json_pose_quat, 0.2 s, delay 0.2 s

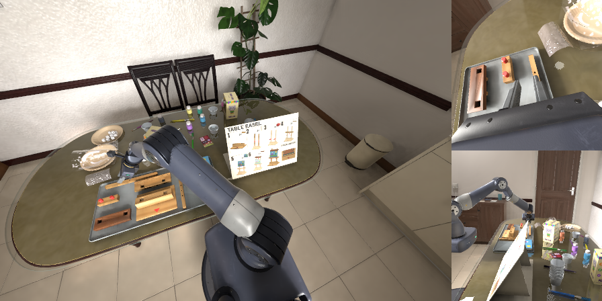R 528 532 89, -3 69 -72, 100 5 0, 28. Base. Camera 15 133 769, 60 -19 -78, -29 -96 0
{"arm": {"position": [0.528, 0.532, 0.089], "rotation": [0.271, -0.639, -0.672, -0.258], "gripper": 0.028}, "base": [0.000, 0.000, 0.000]}

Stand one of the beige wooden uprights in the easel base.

{"arm": {"position": [0.530, 0.533, 0.077], "rotation": [0.271, -0.639, -0.670, -0.261]}, "base": [0.000, 0.000, -0.001]}
